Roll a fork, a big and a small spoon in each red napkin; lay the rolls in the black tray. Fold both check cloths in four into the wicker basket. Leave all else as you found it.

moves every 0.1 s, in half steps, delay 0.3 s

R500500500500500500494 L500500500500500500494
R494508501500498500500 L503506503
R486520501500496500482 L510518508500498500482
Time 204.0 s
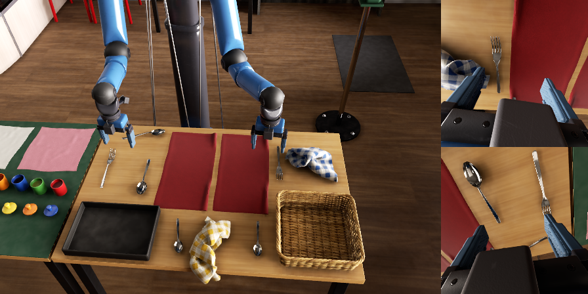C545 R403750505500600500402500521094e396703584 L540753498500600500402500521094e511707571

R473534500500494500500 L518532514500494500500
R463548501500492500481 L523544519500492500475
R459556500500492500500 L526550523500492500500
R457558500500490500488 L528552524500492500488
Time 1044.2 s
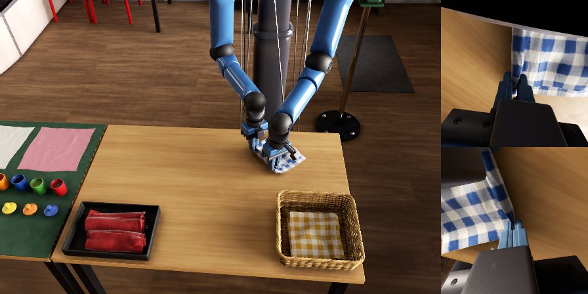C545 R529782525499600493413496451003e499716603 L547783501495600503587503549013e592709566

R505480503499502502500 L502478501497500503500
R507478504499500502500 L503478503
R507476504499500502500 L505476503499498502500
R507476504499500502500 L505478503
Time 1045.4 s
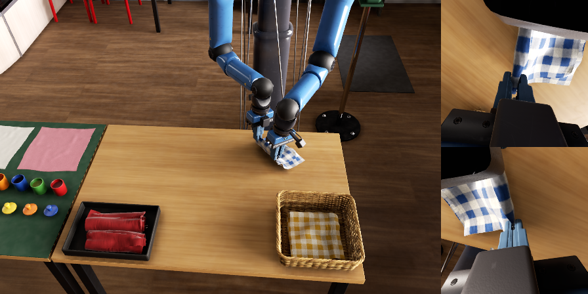C545 R533769528495599490413491452003e498715603 L548769502489599500586510550013e596711571

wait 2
R498504499 L498504499
R495510497 L495510497
R493514496500500498500 L491514496500500498500
R493518496 L488518495501500498500
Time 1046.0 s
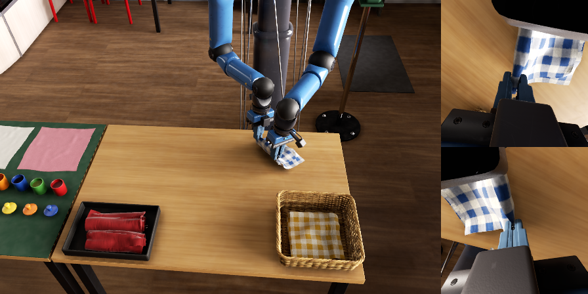C545 R533769528494599490413490452003e498715603 L548769502489599500586510550013e596711571

R491520496501498498500 L490520492
R491518496 L490520494501500498500
R493518496500500498500 L490518494
R495518495 L493518496
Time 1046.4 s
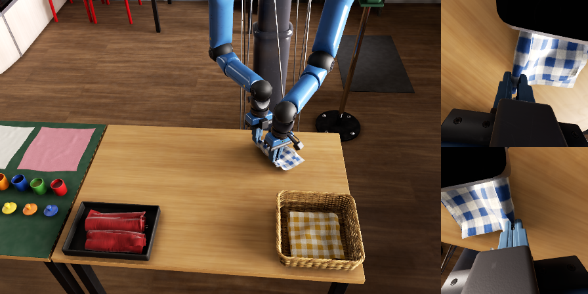C545 R532773527495599491413491452003e498715603 L546773501490600500586508550013e594710569

R495518497501500498500 L495518497501500498500
R495518497 L493518496
R495518497 L493518496
R493518498501500498500 L493518498500500498500
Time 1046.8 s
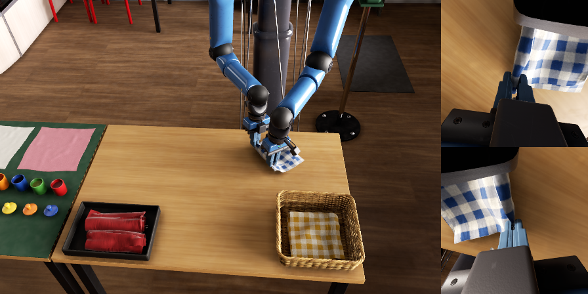C545 R530777526497600491413493451003e498715604 L545777500491600501586507550013e592709567

R495518497 L495518497501500498500
R495518497 L495516497501500498500
R496516499501500498500 L496514499
R498514499 L498514499
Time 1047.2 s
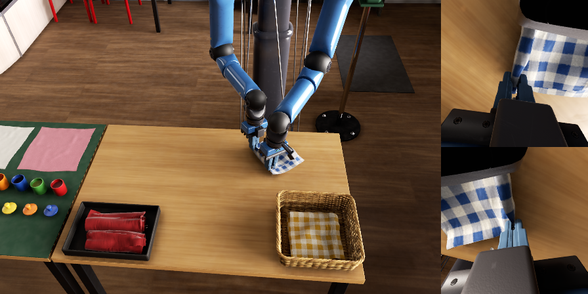C545 R529781525499600492413495451003e499716603 L543781499493600502587505550013e590708564

R500510500 L498510499501500498500
R500506500 L500506498501500498510
L500502498
L500496500500500498522
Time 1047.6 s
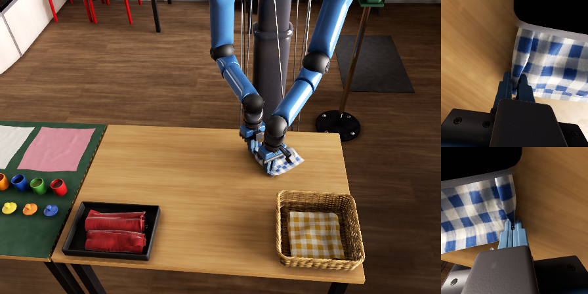C545 R528785525500600493413497451003e499716603 L542785499494600502587504550013e588706562

R500500500 L502490500
L504486499501500498529
L509484496
L512484489500500498504
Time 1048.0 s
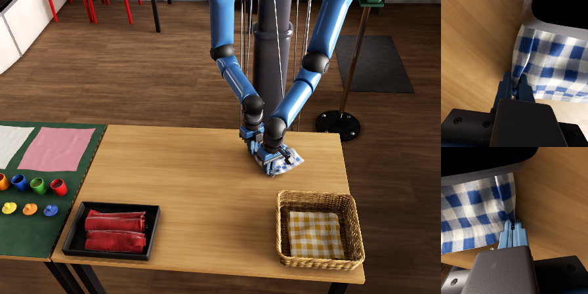C545 R528786525500600493413497451003e499716603 L542785498496600503587502550016e587705561

L517490484499500496500
L517496477499500496500
L515502478499502496500
L512504483499502496500
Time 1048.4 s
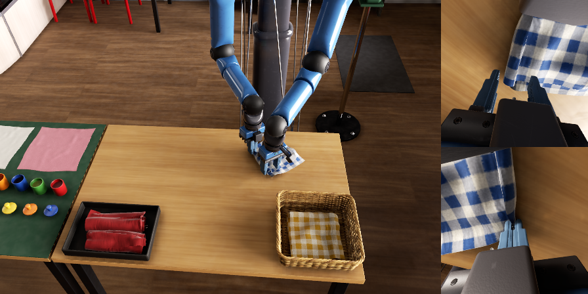C545 R528786525500600493413497451003e499716603 L544782497498600503587500550048e587705560

L508504490
L505502495
L501500498501500498500
L500500500
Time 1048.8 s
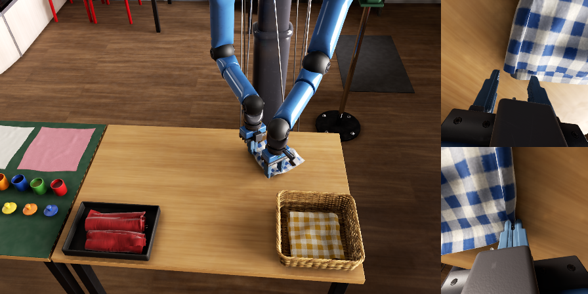C545 R528786525500600493413497451003e499716603 L547782492501600503587498549048e587703557

L500500500500500500500
L500500502
hold
L500502502
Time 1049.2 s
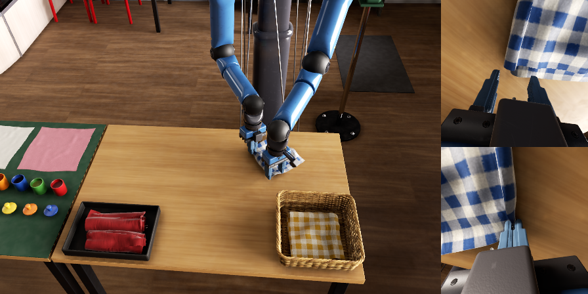C545 R528786525500600493413497451003e499716603 L547782492502600503587497549048e586703556

L503512503498500500500
L503522503496500499500
L503528503
L502526501498500500500
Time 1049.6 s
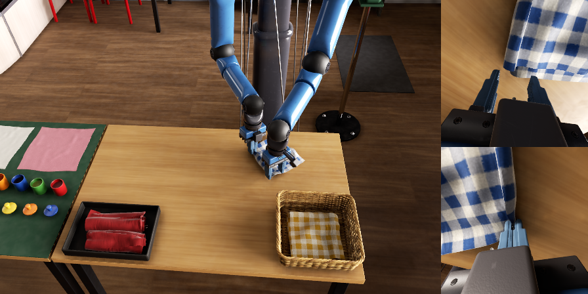C545 R528786525500600493413497451003e499716603 L548783492501600503587497549048e586703556

L502518501
L503516503
L502512501
L502510501500500500494
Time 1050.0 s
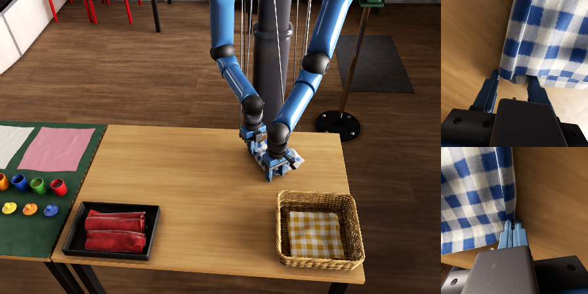C545 R528786525500600493413497451003e499716603 L548788492501600501587498549049e586703556

L503508503
L507508504498500500488
L508508506
L510508508500500502482
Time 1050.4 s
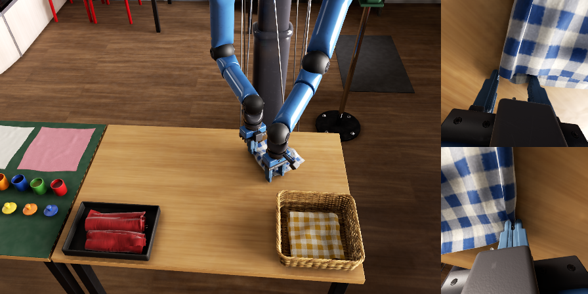C545 R528786525500600493413497451003e499716603 L548788492502600501587498549048e586703556

L507506504
L507506504500500500495
L507508504
L507508504498500500494
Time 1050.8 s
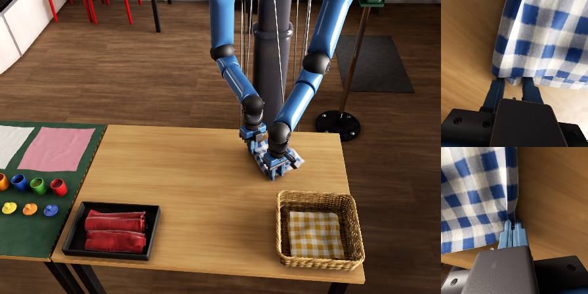C545 R528786525500600493413497451003e499716602 L549788493502600501587498549030e587704558

L510506506
L508506506500500500494
L508506506
L508508506500500500495
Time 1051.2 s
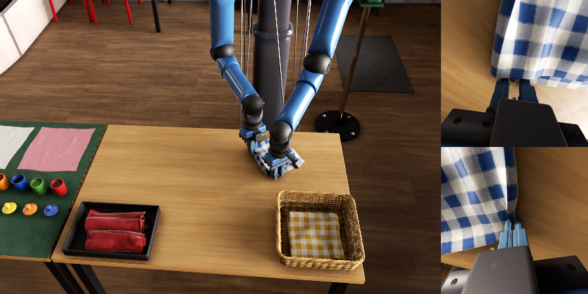C545 R528786525500600493413497451003e499716603 L550788494501600501587498549019e588705559

L510508506
L508508506500500500495
L510508508
L510508508
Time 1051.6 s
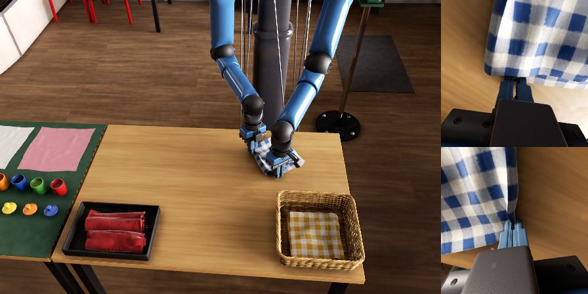C545 R528786525500600493413497451003e499716603 L552788495501600500587499549008e590706560

hold
hold
hold
hold
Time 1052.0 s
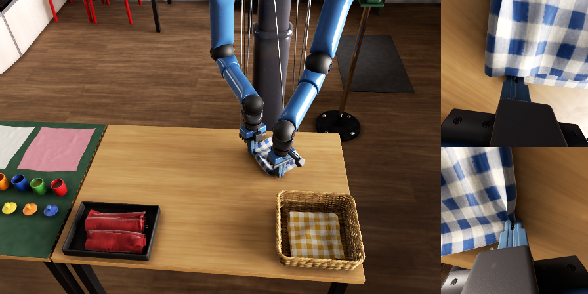C545 R528786525500600493413497451003e499716603 L553788495501600500587499549003e591707562

hold
R500498500 L503506503
R500494500 L503502503500500500500
R502490501 L503498503
R502486501498500500500 L500492502499500502500
R502484501 L500486500
R503482503 L500482500499500502500
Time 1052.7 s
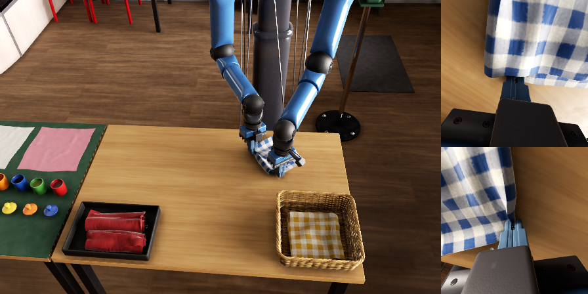C545 R528785525500600493413497451003e499716603 L553787496501600500587499550003e591707562

R503482503499500502500 L500482500497500503500
R505482503 L500484500497500503500
R505480503499500502500 L500484500499500502500
R505480503 L500482500499500504500
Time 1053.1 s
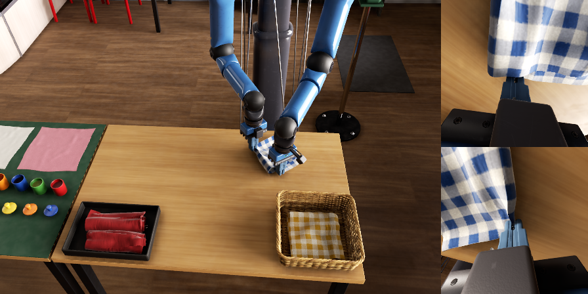C545 R529781525500600492413496451003e499716603 L553784496499600499587502550003e592708564

R505480503499500502500 L500480502497500505500
R507478504497500503500 L502480501497500503500
R508476506 L503480503497500503500
R508474506496500501500 L503480503497500503500
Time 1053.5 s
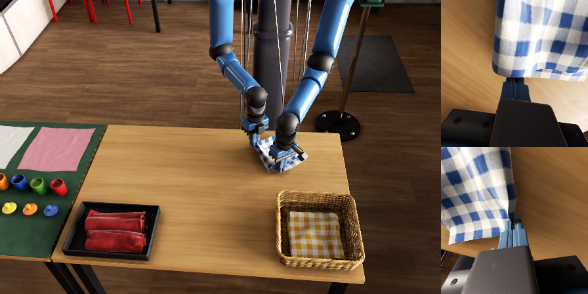C545 R530776526498600491413494452003e498715604 L553780496496600497587506549003e594710567

R509476504497500503500 L502480501497500503500
R507480504 L502482501
R507484502 L502488501498502500500
R504488501 L502492500
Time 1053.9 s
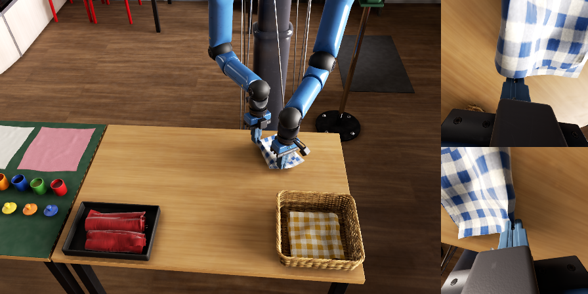C545 R532771527496599488413491452003e497715605 L554776496493600494587509549003e596711570

R502494500498500500500 L500494500499500502500
L500498500
hold
hold
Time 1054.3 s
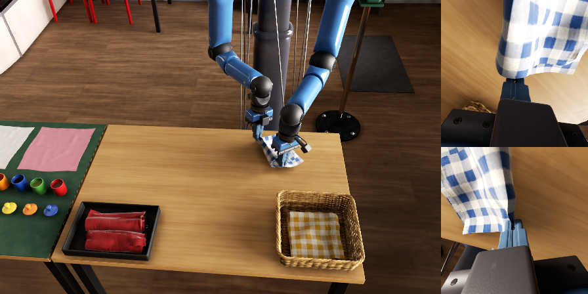C545 R533768527496599488413490452003e497715604 L554773496493600493587509549003e596711571

hold
R502492501499498502500 L503492503499498502500
R505484503497496505500 L505484505497496505500
R505476503496494507500 L508476508495494505500
R507470502496492509500 L510470508496492507500
